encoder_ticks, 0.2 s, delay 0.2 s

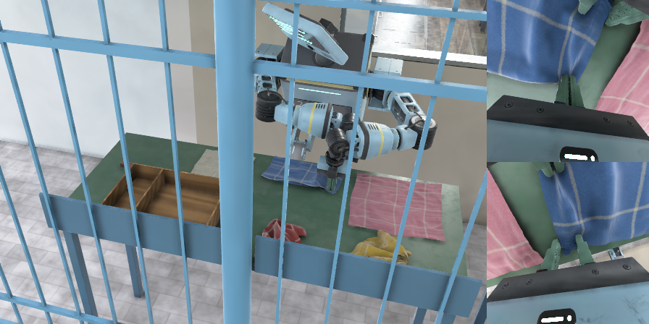R joints 123 -12 -94 81 92 -89 99, 406 146 13, 0 -5 -100, -9 -99 5, 31. L joints 119 31 -88 97 91 -92 -114, 514 129 14, -7 -1 -100, 0 100 -1, 2. Torso joints 341. Base. Camera 2024 281 1170, -78 -25 -58, -31 95 0
3449,1908,984,2972,3096,1032,3171,31,3400,2401,1045,3150,3089,1002,750,2,341,0,0,2048

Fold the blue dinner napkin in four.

3445,1918,982,2980,3098,1029,3170,25,3397,2400,1043,3147,3088,1004,749,3,341,0,0,2048
